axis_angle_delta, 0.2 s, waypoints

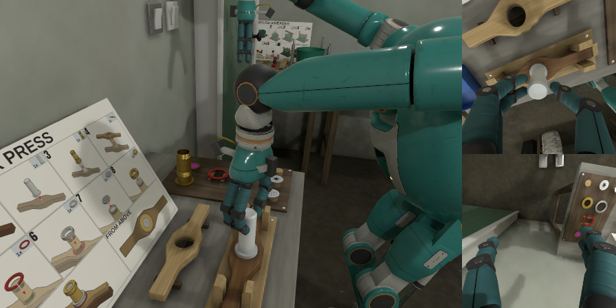R 524 -174 295, 0 0 -100, 0 100 0, 126, tips 0 -75 146, 12 74 147, -12 74 147. L 500 388 107, 1 0 -100, -58 -82 0, 35, tips 0 26 146, 12 -26 147, -12 -25 147. Camera 518 863 473, 3 -89 -45, -100 -5 2

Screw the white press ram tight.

right position: 0.0 0.0 0.0
left position: 0.0 0.0 0.0; rotation: 0.00 0.00 1.00 26.5; gripper: 3.5; thumb: 0.0 0.0 0.0; index: 0.0 0.0 0.0; middle: 0.0 0.0 0.0
